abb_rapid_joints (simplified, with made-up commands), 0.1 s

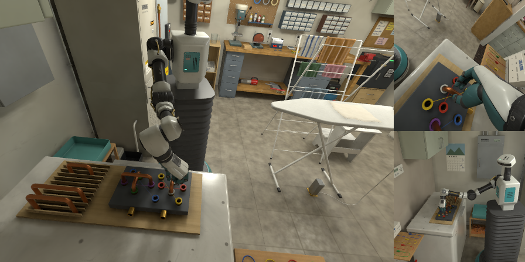R joints 58 -2 50 24 -100 -68, 618 -154 105, -6 -19 -98, 25 95 -20, 19, tips 15 30 125, 23 63 125, 6 64 125, -10 41 62, -22 40 56. Torso joints 390. Base. Camera 1068 -203 695, -77 21 -61, 20 98 8
MoveAbsJ [58.4,-2.1,50.3,23.5,-99.6,-67.6], v10, fine, tool0;
g_MoveTo 18.5;
Set_thumb [14.6,30.1,124.8];
Set_index [23.2,63.3,125.3];
Set_middle [6.1,64.0,125.2];
Set_ring [-10.3,41.0,62.5];
Set_little [-21.9,39.7,56.5];
Set_torso [389.8];
Set_base [0.0,0.0,0.0];

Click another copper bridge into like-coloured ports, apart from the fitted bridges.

MoveAbsJ [55.9,1.3,55.3,33.1,-99.8,-67.2], v400, fine, tool0;
g_MoveTo 18.1;
Set_thumb [14.7,30.2,124.9];
Set_index [23.1,63.5,125.3];
Set_middle [5.9,63.9,125.2];
Set_ring [-10.2,40.9,63.9];
Set_little [-21.1,39.7,57.6];
Set_base [-0.2,0.1,0.0];
